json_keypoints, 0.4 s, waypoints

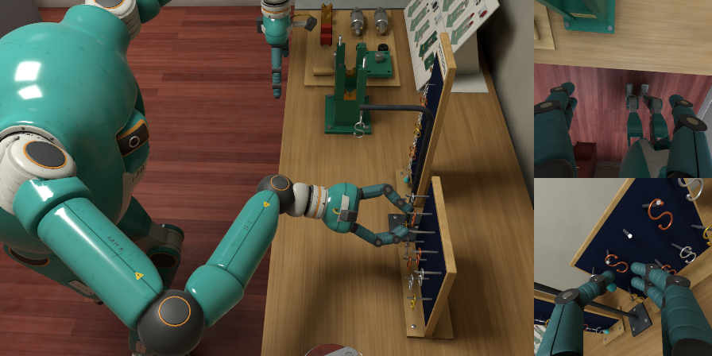R 675 -173 174, 97 -2 -25, -20 -69 -70, 22, tips 0 -20 146, 12 19 146, -12 19 147. L 434 200 229, 0 0 -100, 0 -100 0, 126, tips 0 75 145, 12 -74 147, -12 -74 147. Base. Camera 514 -759 940, -9 66 -74, 100 7 -6
{"right": {"points": [558.8, -170.4, 204.6, 679.1, -158.5, 189.0, 670.7, -187.6, 159.5], "thumb": [0.0, -20.4, 145.5], "index": [11.5, 19.1, 146.5], "middle": [-11.5, 18.9, 146.6]}, "left": {"points": [434.1, 200.4, 348.7, 434.1, 127.4, 228.7, 434.1, 273.5, 228.7], "thumb": [0.0, 75.1, 145.4], "index": [11.5, -74.1, 146.5], "middle": [-11.5, -74.1, 146.5]}, "base": [0.0, 0.0, 0.000]}

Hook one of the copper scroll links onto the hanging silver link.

{"right": {"points": [570.7, -170.0, 205.1, 691.1, -159.7, 190.0, 682.4, -188.7, 160.2], "thumb": [0.0, -20.5, 145.5], "index": [11.5, 19.2, 146.4], "middle": [-11.5, 19.0, 146.5]}, "base": [0.2, -0.1, 0.000]}
